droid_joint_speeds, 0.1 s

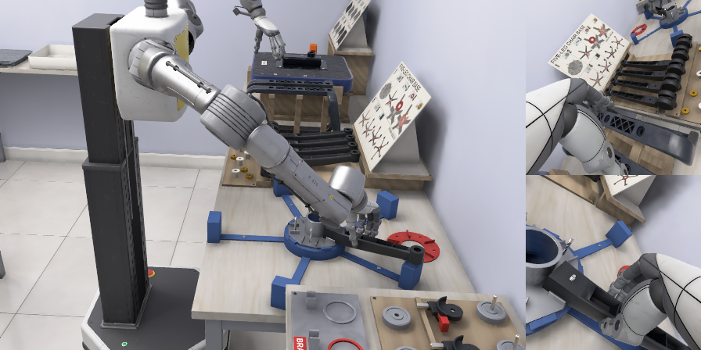R joints 67 73 -108 84 -23 18 94, 636 -364 852, 8 -5 -100, 59 80 1, 28, tips 15 28 134, 24 72 135, 7 72 136, -11 72 132. L joints 49 131 -70 115 152 -45 -65, 365 579 1094, 0 0 -100, -77 64 0, 104, tips 9 10 133, 25 -112 135, 6 -113 135, -11 -113 131. Torso joints 758. Base. Camera 380 -1512 1620, 0 89 -46, 100 2 4

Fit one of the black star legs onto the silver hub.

[0.00, 0.00, 0.00, -0.01, 0.00, 0.01, 0.00, 0.88, 0.000, 0.000, 0.000, 0.000, 0.000, 0.000, 0.000, 0.000, 0.000, 0.000, 0.000, 0.000, 0.00, 0.00, 0.01, 0.00, -0.01, 0.00, 0.01, 0.00, 0.000, 0.000, 0.000, 0.000, 0.000, 0.000, 0.000, 0.000, 0.000, 0.000, 0.000, 0.000, 0.000, 0.000, 0.000, 0.00]
